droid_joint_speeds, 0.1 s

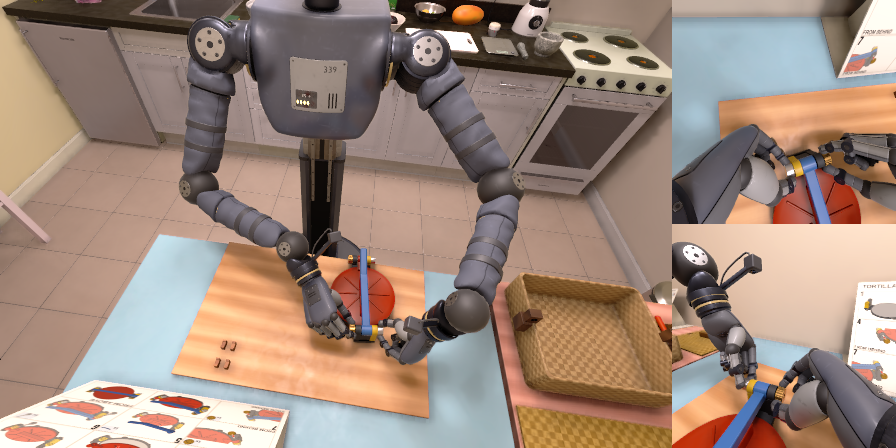R joints 28 15 -62 92 -10 -34 87, 532 112 73, 22 66 -72, 94 4 33, 9, tips 15 30 124, 15 64 125, 6 44 74, -10 41 66, -22 39 60. L joints 49 39 -56 74 81 -77 45, 537 183 71, -56 -53 -64, -74 -3 67, 6, tips 15 -31 124, 16 -60 124, 6 -43 71, -10 -40 63, -21 -39 57. Torso joints 814. Camera 811 55 770, -64 1 -77, -5 100 5

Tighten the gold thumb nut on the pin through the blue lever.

[0.43, 0.15, -0.36, 0.02, 0.68, -0.33, 0.17, 1.00, 0.004, 0.057, -0.022, 0.011, -0.055, -0.021, 0.000, 0.000, 0.000, 0.005, 0.002, -0.009, 0.000, 0.000, -0.010, -0.17, 0.21, 0.04, 0.48, -0.24, 0.37, 0.10, 1.00, 0.000, 0.000, 0.000, 0.000, 0.000, 0.000, 0.000, 0.000, 0.000, 0.000, -0.002, -0.014, 0.000, 0.000, 0.000, 0.003]
